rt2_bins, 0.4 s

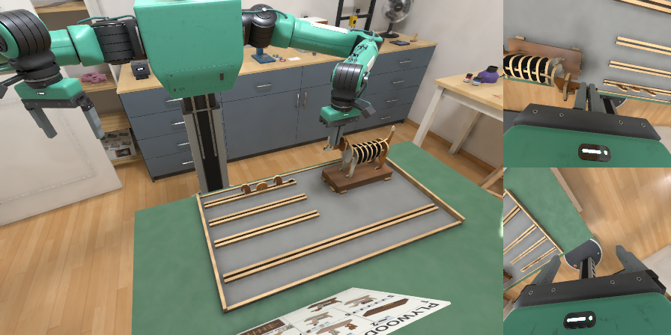R 427 -348 391, -1 0 -100, -39 -92 0, 110. L 478 353 226, 0 0 -100, 1 -100 0, 5. Base. Camera 1040 -106 687, -74 23 -64, 32 95 -3

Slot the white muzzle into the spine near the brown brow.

0 128 128 128 128 128 128 0 128 128 121 128 128 128 255 128 128 128
